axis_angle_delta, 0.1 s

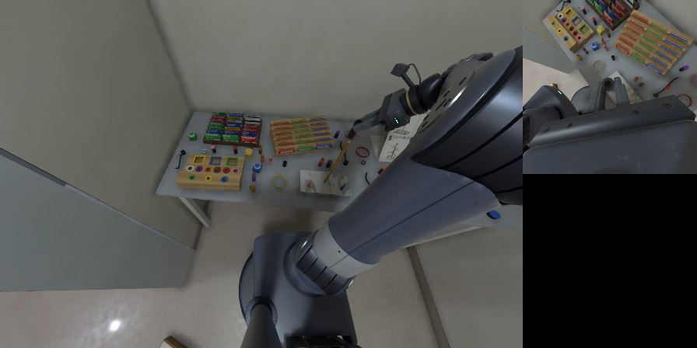R 422 -152 373, 31 51 -80, 86 -51 0, 19. Base. Camera 10 152 742, 54 -1 -84, -1 -100 0

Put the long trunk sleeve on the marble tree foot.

position: -0.2 -0.5 -1.4; rotation: 0.96 0.27 -0.02 0.6; gripper: 1.3
base: 0.0 0.0 0.0
